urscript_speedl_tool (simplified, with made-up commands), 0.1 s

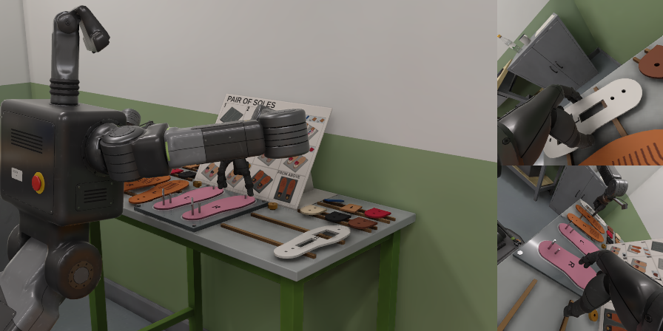R -37 493 1607, 3 100 3, -72 0 69, 90, tips 15 -6 124, 24 100 125, 6 99 125, -10 40 65, -21 39 57. L -440 564 1973, 0 100 0, 72 0 -69, 74, tips 15 -3 125, 24 -92 126, 7 -94 125, -10 -40 63, -21 -39 57. Base. Camera 582, 0 26 97, 100 1 0

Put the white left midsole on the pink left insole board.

right: speedl(in_tool([0.007, -0.221, 0.008, 0.00, 0.00, 0.00]), a=5)
right: rq_move(15)
right: set_thumb([0.000, 0.000, 0.000])
right: set_index([0.000, 0.000, 0.000])
right: set_middle([0.000, 0.000, 0.000])
right: set_ring([0.000, 0.000, 0.000])
right: set_little([0.000, 0.000, 0.000])
left: speedl(in_tool([0.001, 0.004, -0.001, 0.00, 0.00, 0.00]), a=5)
left: rq_move(96)
left: set_thumb([0.000, 0.000, 0.000])
left: set_index([0.000, 0.000, 0.000])
left: set_middle([0.000, 0.000, 0.000])
left: set_ring([0.000, 0.000, 0.000])
left: set_little([0.000, 0.000, 0.000])
set_base([0.000, 0.000, 0.00])
